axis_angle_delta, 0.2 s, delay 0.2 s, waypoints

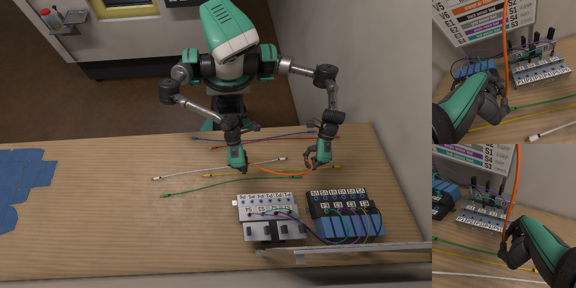R 663 43 160, 5 37 -93, 99 -15 -1, 0, tips 18 37 107, 19 53 108, 6 45 63, -10 43 55, -22 42 51. L 660 298 162, 5 -37 -93, -99 -16 0, 0, tips 18 -38 107, 20 -53 108, 6 -45 62, -10 -43 56, -22 -42 51. Base. Camera 969 -59 1003, -45 -3 -89, 3 100 -5

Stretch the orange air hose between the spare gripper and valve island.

right position: -0.2 -0.2 0.1; rotation: 0.19 -0.98 -0.07 0.2; thumb: 0.0 1.1 -0.6; index: 0.2 -1.1 -0.6; middle: 0.0 0.0 0.0; ring: 0.0 0.0 0.0; little: 0.0 0.0 0.1
left position: -0.2 -0.2 0.1; rotation: 0.45 -0.89 0.01 0.2; thumb: 0.0 -1.1 -0.7; index: 0.0 1.1 -0.7; middle: 0.0 0.1 0.0; ring: 0.0 0.0 0.0; little: 0.1 0.1 0.0
base: 0.2 0.1 0.0
